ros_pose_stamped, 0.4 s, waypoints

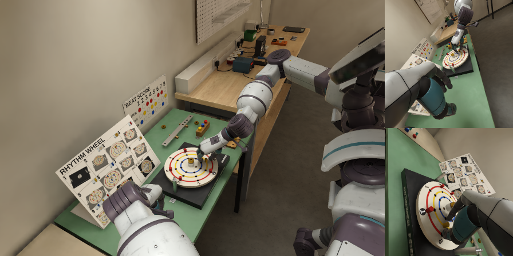R 624 -56 82, 30 -19 -93, 74 66 11, 12, tips 22 35 153, 24 80 154, 9 54 91. L 598 388 215, 1 0 -100, -42 91 0, 42, tips 22 -27 153, 34 -89 154, 9 -89 154. Base. Camera 246 748 923, 39 -70 -60, -89 -46 -4
right_pose: {position: {x: 0.6238, y: -0.0560, z: 0.0822}, orientation: {x: 0.412, y: 0.893, z: -0.024, w: 0.181}}
right_gripper: {position: 0.0119}
right_thumb: {thumb_x: 0.0216, thumb_y: 0.0349, thumb_z: 0.1527}
right_index: {index_x: 0.0236, index_y: 0.0803, index_z: 0.1545}
right_middle: {middle_x: 0.0090, middle_y: 0.0541, middle_z: 0.0910}
left_pose: {position: {x: 0.5976, y: 0.3876, z: 0.2148}, orientation: {x: -0.212, y: 0.977, z: 0.000, w: 0.006}}
left_gripper: {position: 0.0423}
left_thumb: {thumb_x: 0.0216, thumb_y: -0.0266, thumb_z: 0.1528}
left_index: {index_x: 0.0336, index_y: -0.0891, index_z: 0.1542}
left_middle: {middle_x: 0.0085, middle_y: -0.0894, middle_z: 0.1542}
base: {forward: 0.0000, left: 0.0000, turn_left: 0.000}

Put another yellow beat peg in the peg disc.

right_pose: {position: {x: 0.6233, y: -0.0650, z: 0.1015}, orientation: {x: 0.412, y: 0.893, z: -0.024, w: 0.181}}
right_gripper: {position: 0.0118}
right_thumb: {thumb_x: 0.0216, thumb_y: 0.0344, thumb_z: 0.1530}
right_index: {index_x: 0.0235, index_y: 0.0809, index_z: 0.1545}
right_middle: {middle_x: 0.0085, middle_y: 0.0541, middle_z: 0.0920}
left_pose: {position: {x: 0.5971, y: 0.3876, z: 0.2150}, orientation: {x: -0.212, y: 0.977, z: 0.000, w: 0.006}}
left_thumb: {thumb_x: 0.0217, thumb_y: -0.0265, thumb_z: 0.1528}
left_index: {index_x: 0.0335, index_y: -0.0891, index_z: 0.1543}
left_middle: {middle_x: 0.0085, middle_y: -0.0900, middle_z: 0.1543}
base: {forward: 0.0002, left: 0.0002, turn_left: 0.000}
